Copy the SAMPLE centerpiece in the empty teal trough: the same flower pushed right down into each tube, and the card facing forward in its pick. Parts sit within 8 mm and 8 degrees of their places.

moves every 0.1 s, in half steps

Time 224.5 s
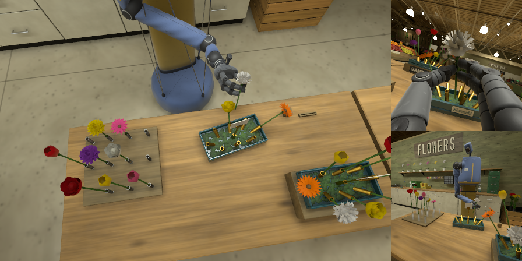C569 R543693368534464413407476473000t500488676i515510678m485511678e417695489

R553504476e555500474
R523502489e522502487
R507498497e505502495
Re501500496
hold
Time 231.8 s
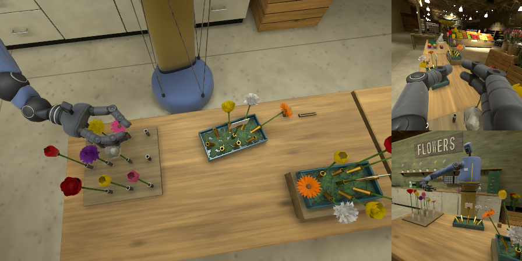C569 R436651306598512481482497402018t500479677i515519678m485519678e298609420

R424452447507480504500
R428460450505482503500
R431464453505486503500
R434470458504488501500
R433474460504490501500
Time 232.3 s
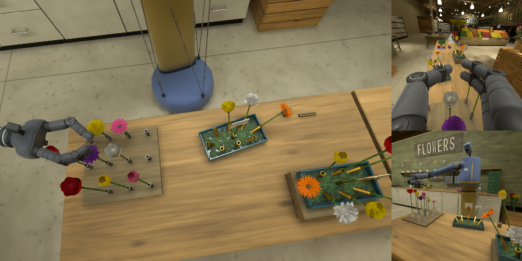C569 R415641293599514496495502400018t500479677i515519678m485519678e299599409

R426480456501494502500
R417484450
R423494453
R436506458
R447512463
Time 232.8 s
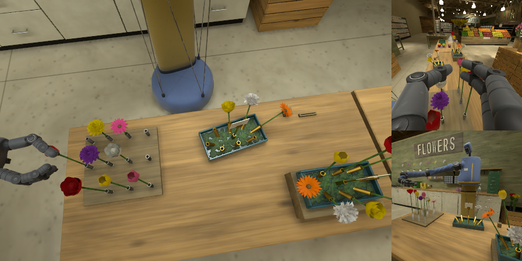C569 R394640280599515497497503400018t500479677i515519678m485519678e303593399

R453528462
R462550462
R474568463
R497586469
R520598476
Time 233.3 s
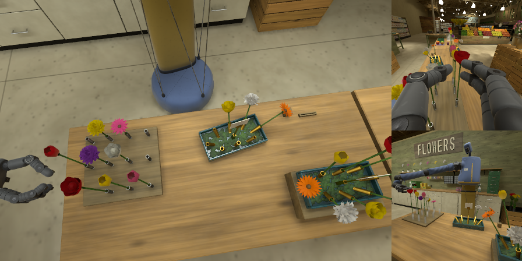C569 R385655270599514498497503400018t500479677i515519678m485519678e315592384

R534598485
R536578494
R527546500
R514518503
R507506506
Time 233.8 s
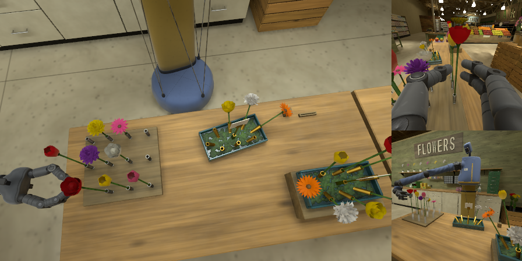C569 R391673267599515498497503400018t500479677i515519678m485519678e326599377

hold
hold
hold
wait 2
R503494507
R504494507
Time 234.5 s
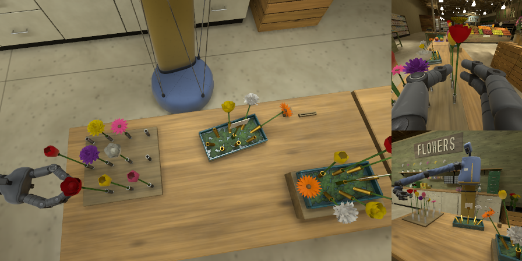C569 R391673267599515497497503400018t500479677i515519678m485519678e326599377

hold
hold
R518496504
R534496504
R542496504
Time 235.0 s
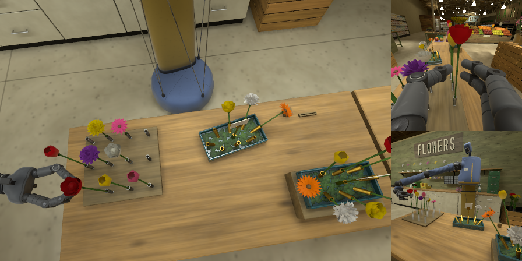C569 R395673267599515498497503400018t500479677i515519678m485519678e326601378

R542496504
R538496505e511512498
R534494504
R519496505
hold
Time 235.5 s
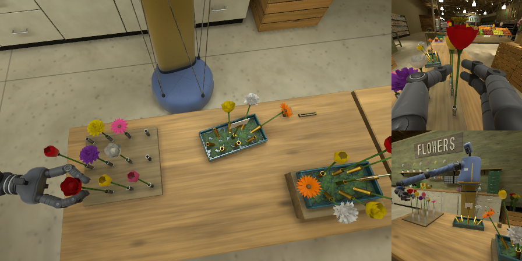C569 R404673267599515498497503400018t500479677i515519678m485519678e326604379

hold
Rt500505500i500495500m500495500
R503496505498500500500t500506500m500494500
R503496505t500506500i500494500m500494500
Rt500506500i500494500m500494500
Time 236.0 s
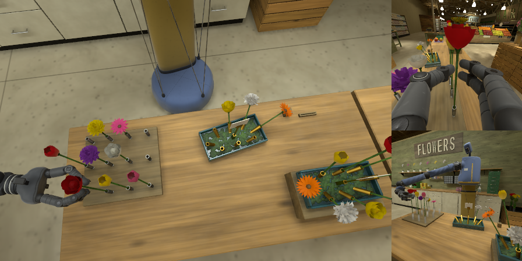C569 R404673267599515497497502400006t500485677i515514678m485513679e326604379

Rt500506500i500494500m500494500
Rt500506500i500494500m500494500
Rt500504498i500497498m500497498
Rt500508495i500494496m500493496
Rt500513493i500490495m500490495
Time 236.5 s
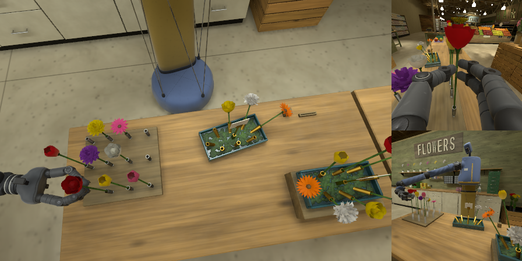C569 R404673267599515497497502400000t500488677i515511678m485510678e326604379

Rt500514493i500489495m500489495
R503492505t500513494
R503470505
R501444504i500490496
R501426504
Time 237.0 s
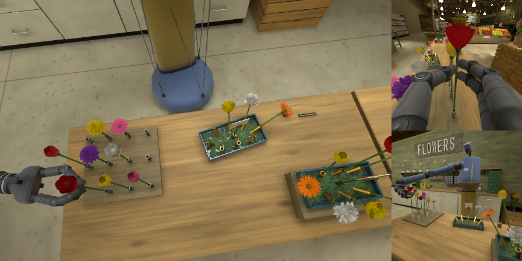C569 R404667267599515497497502400000t500489676i515511678m485510678e323602380

R503424507
R503430507
R503444505
R503464503
hold
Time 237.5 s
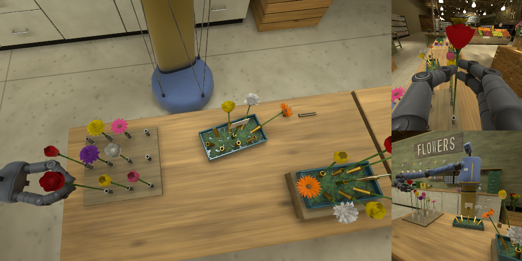C569 R404651267599515497497502400000t500489676i515511678m485510678e318598383

R503496505500500498500
hold
hold
R524482530
R547468554e468516542
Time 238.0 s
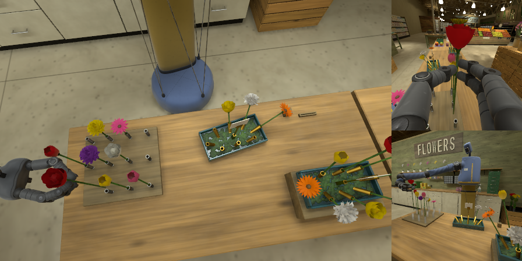C569 R407649271599515497497502400000t500489676i515511678m485510678e316599386

R563460564
R574458563
R587470558
R597480550
R602488545e509530506
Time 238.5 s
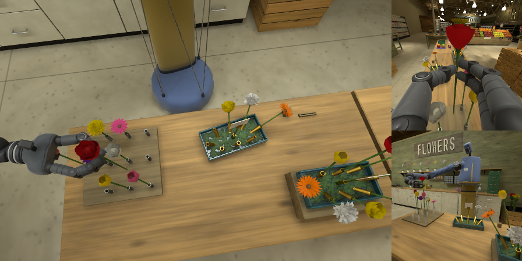C569 R431642285599515497497502400000t500489676i515511678m485510678e310606397

R605494543
R603500541500498500500
R604502539502496500500
R604504537502496500500
R606506537502494500500
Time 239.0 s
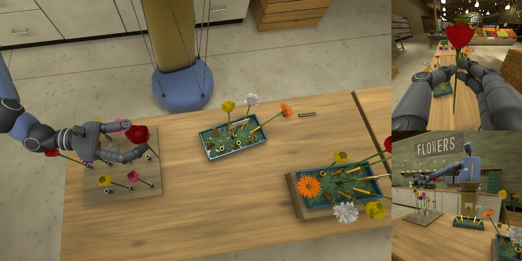C569 R460643296599515501500504400000t500489676i515511678m485510678e318616395

R603506535502494500500e546530470
R605508533504494501500
R606510531504494501500
R606510531503494503500
R605508527501494502500
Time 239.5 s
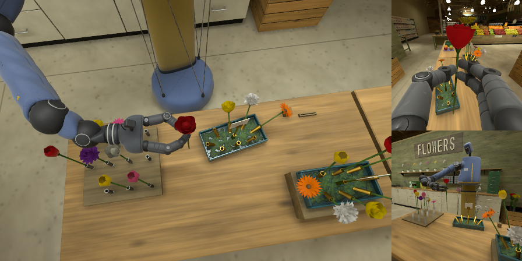C569 R489647304598516507506507400000t500489676i515511678m485510678e333625387

R607508525502494500500e568526465
R608510523504494501500
R608512519503494503500
R607518517501496502500
R605520515501496502500
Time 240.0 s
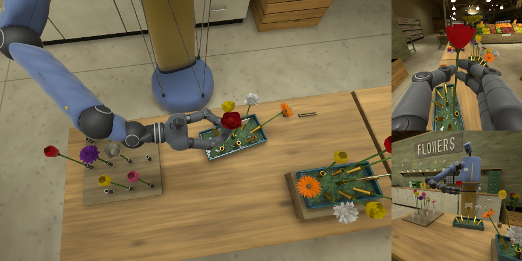C569 R516651308598516513512509401000t500489676i515511678m485510678e354633377

R597526515501496502500e579516471
R587530512501496502500e569512477
R555522509
R525508506
R505500505
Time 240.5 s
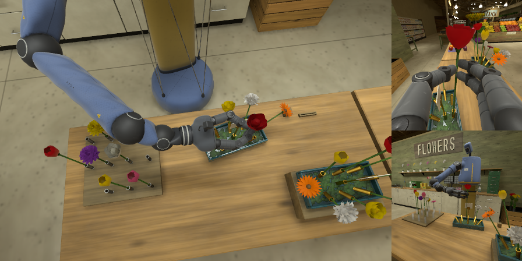C569 R535657310597517516515511402000t500489676i515511678m485510678e369637372

R501500504
hold
R503498503
hold
hold
hold
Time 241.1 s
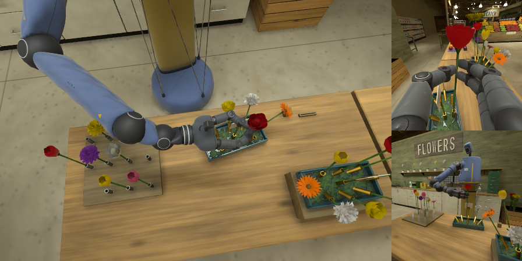C569 R535658310597517516514511402000t500489676i515511678m485510678e370637372

hold
R500498502
hold
R500498502
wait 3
R509500504
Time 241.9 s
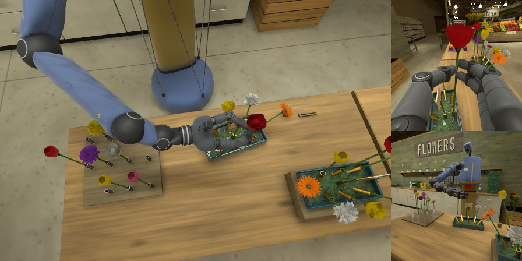C569 R534658310597517516514511402000t500489676i515511678m485510678e369637372

R519502505
R521502505
R518502504
R511502505
R509500504
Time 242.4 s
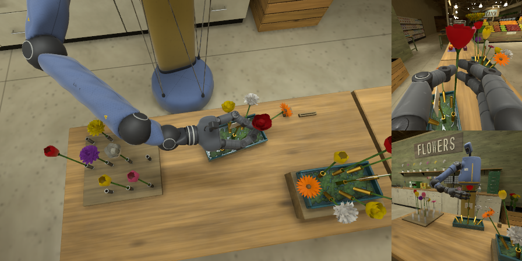C569 R539659310597517516514511402000t500489676i515511678m485510678e373638372

R505504503
R503506505
R501508504
R501508504
R501506504
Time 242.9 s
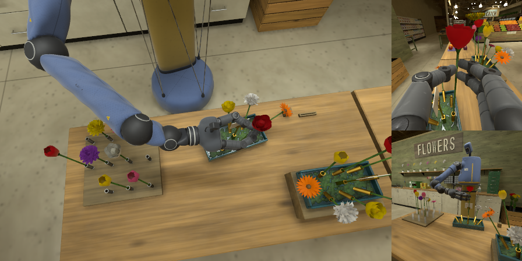C569 R539662311597517516514511402000t500489676i515511678m485510678e374639372

hold
hold
hold
R499510504
R499526504
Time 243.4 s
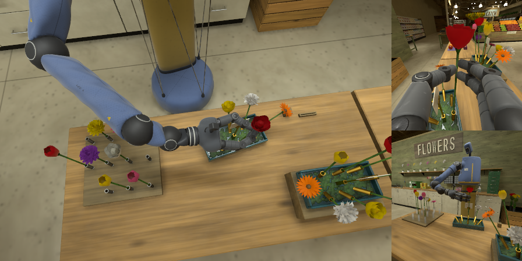C569 R539664311597518516514511402000t500489676i515511678m485510678e374640373

R501532506
R501530506
R501530506
R499530506
R499520506
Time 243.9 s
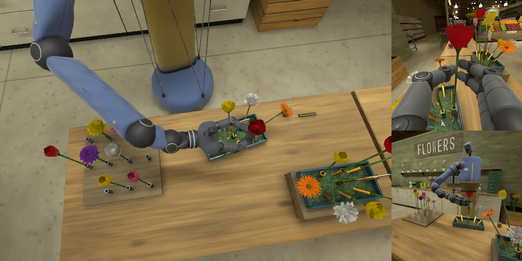C569 R538673312597517516514511402000t500489676i515511678m485510678e375643374

R501508504t500509497i500492497m500492497
R503500503500500502500t500503499i500497499m500497499e499492494
Rt500499500i500501500m500501500
Rt500498500i500502500m500502500
Rt500497500i500503500m500503500
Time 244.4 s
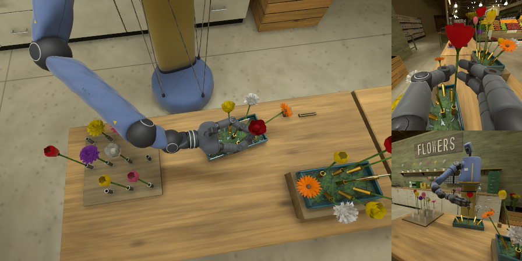C569 R539674312597518516514511402003t500486677i515513678m485512678e375642374

Rt500496500i500504500m500504500
Rt500494500i500506500m500507500
hold
hold
hold
Rt500499500
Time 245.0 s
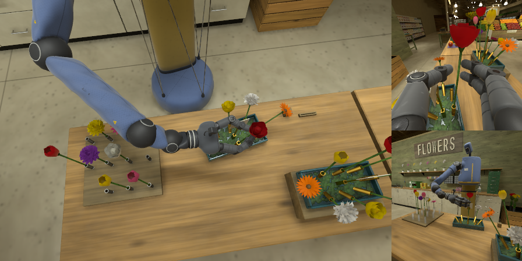C569 R539674312597518516514511402016t500480677i515519678m485519678e375642374

hold
hold
R475496500
R447496498500502500500
R429498498498510500500
R426500501498516500500
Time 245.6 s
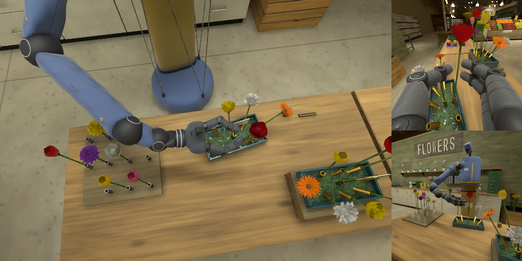C569 R526674311598518511509510401017t500480677i515519678m485519678e366642378

R427502503498526500500
R435504505496532499500e421524574
R439506506497534497500e426524577
R441506505497536497500
R445508506497536497500
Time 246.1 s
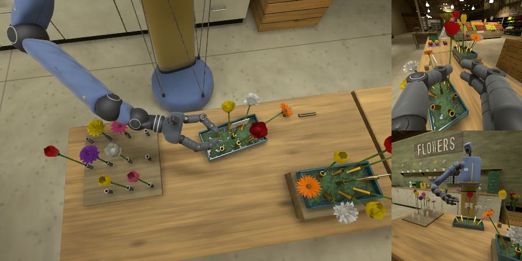C569 R510676311597518484482508402017t500479677i515519678m485519678e345648398

R450506505496536499500
R450508505496536499500
R451508507495536497500
R454508505495536497500
R454508504496536499500e482526568
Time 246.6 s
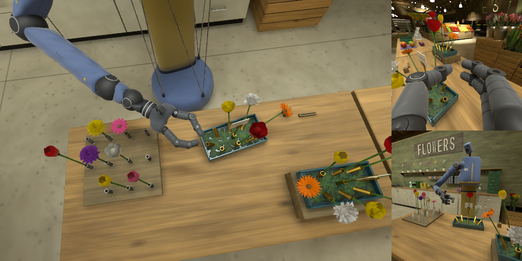C569 R494678311585516450449505414017t500479677i515519678m485519678e334655418

R454508504496536499500e491526566
R454510502494538499500e500534568
R457510500494538499500
R457510498496536499500
R458510496496536499500
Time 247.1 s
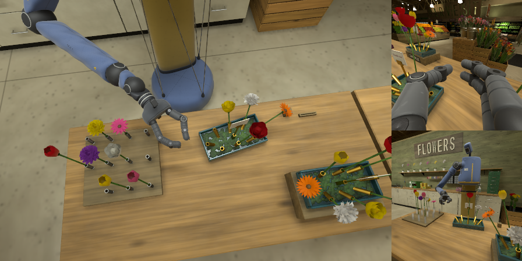C569 R480681309564514425424502435017t500479677i515519678m485519678e334663435

R458508494494538499500
R459510490494538499500
R460510486496538499500e556548548
R459510484496538499500e564548542
R459508482494538499500e573550538
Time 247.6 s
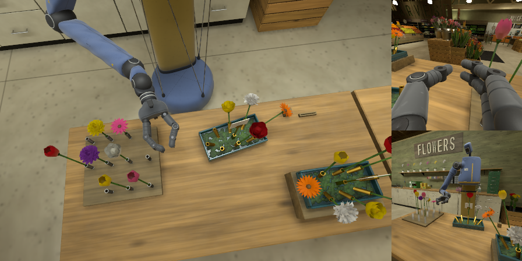C569 R467683305536510407407501464017t500479677i515519678m485519678e346675449

R460510478496538499500
R461510474496538499500
R463508467496538499500
R462510460496538501500
R467508455496536501500e600530485
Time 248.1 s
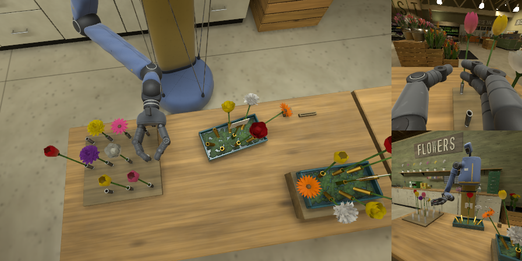C569 R454687295503507400400501497017t500479677i515519678m485519678e368686454

R472504452496534499500e595522473
R485502468498522500500e569514479
R497498485500512500500e538508488
Re520504492
hold
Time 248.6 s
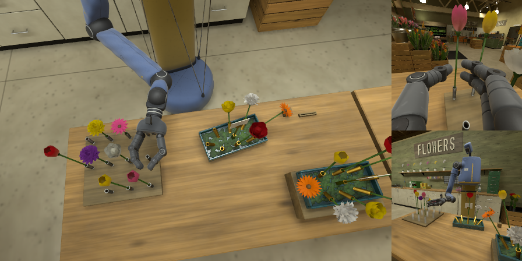C569 R450687289489506401401502511017t500479677i515519678m485519678e382689450

R504496501
hold
R502498500
hold
R500496500
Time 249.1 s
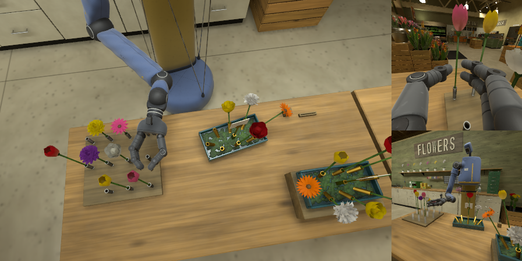C569 R450687288489506401401501511017t500479677i515519678m485519678e383689450

R499496487498500501500
R499496471
R500496463
R500496463
R498496465
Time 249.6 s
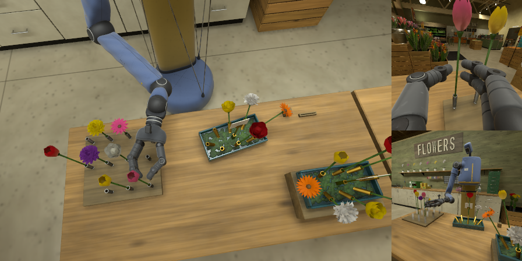C569 R450687279489504401401501511017t500479677i515519678m485519678e385689445

R497496470
R499496485
hold
R501496502500500502500
Rt500505500i500496500m500495500
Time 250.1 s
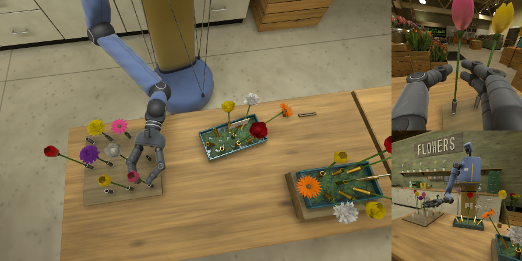C569 R449687276489504401401501511017t500479677i515519678m485519678e386688442

Ri500495500
Rt500505500i500495500m500494500
Rt500505500i500495500m500494500
Rt500505500i500495500m500494500
Rt500505500i500495500m500494500
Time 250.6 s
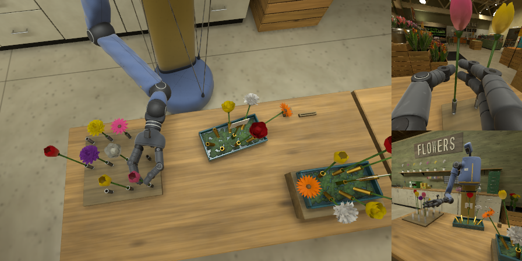C569 R449687276489504401401500511003t500487677i515512679m485512679e386688442

Rt500500499i500498499m500499499
Rt500506497i500496498m500495497
Rt500511495i500493497m500491496
Rt500515493i500490496m500488495
R501492502e491496494
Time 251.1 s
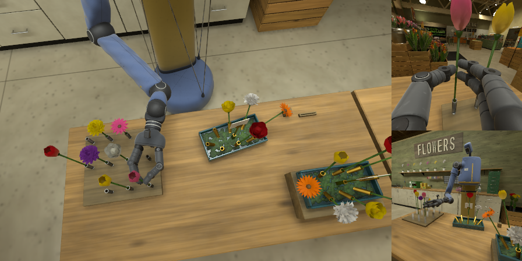C569 R449687276489504401401500511000t500488676i515511678m485510678e386688442

R501472502e490496489
R501450502t500513494e492496490
R501434504e495496488
R501428504e495494486
R501434502
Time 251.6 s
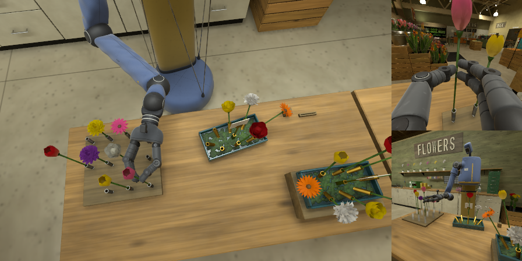C569 R450673276489505401401500511000t500488676i515511678m485510678e384687439

R501446502
R501470502
hold
hold
hold
R521490523499490496500
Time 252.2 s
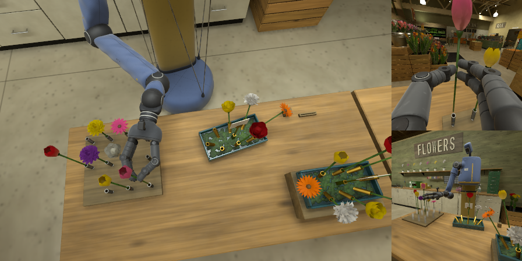C569 R449668276489504401401500511000t500488676i515511678m485510678e385687438

R542486547499480494500e458496521
R554486558500474492500e443492524
R560486559500468490500e433486521
R561488555498466489500e428482518
R560492551498466489500e428478510
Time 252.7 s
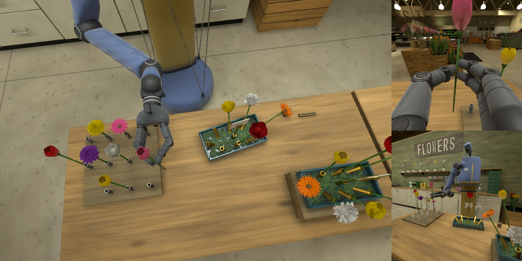C569 R464665290513504401401509487000t500488676i515511678m485510678e371685444

R561496547500466490500e428474499
R559498545500464492500
R560498541498464489500
R563502537498464489500
R566508534500464490500
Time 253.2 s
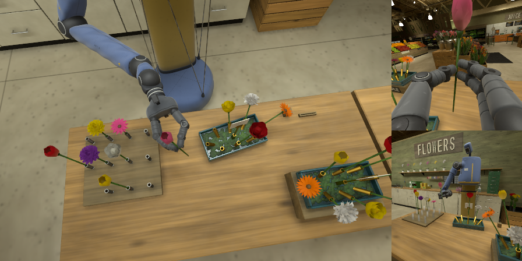C569 R482665301543501410411518458000t500488676i515511678m485510678e357679444

R569514531500464490500e467474467
R570518525498466489500e478478462
R574524519500466490500
R573532513500468492500
R564532509500472492500
